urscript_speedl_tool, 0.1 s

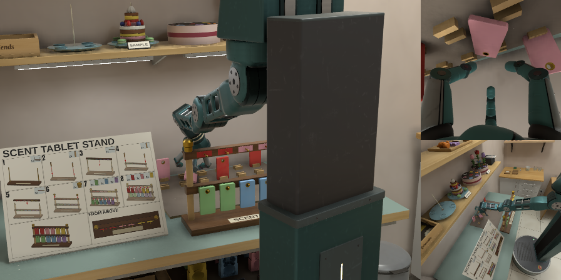R -86 595 1788, -22 69 69, -81 -52 27, 61, tips 0 -39 152, 34 19 153, -34 20 152. Base. Camera 667, -1 28 96, 100 3 0

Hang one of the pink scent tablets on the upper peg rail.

speedl(in_tool([0.036, -0.027, 0.027, -0.14, 0.06, 0.02]), a=5)
rq_move(149)
set_thumb([0.000, 0.000, 0.000])
set_index([0.000, 0.000, 0.000])
set_middle([0.000, 0.000, 0.000])
set_base([0.000, 0.000, 0.00])
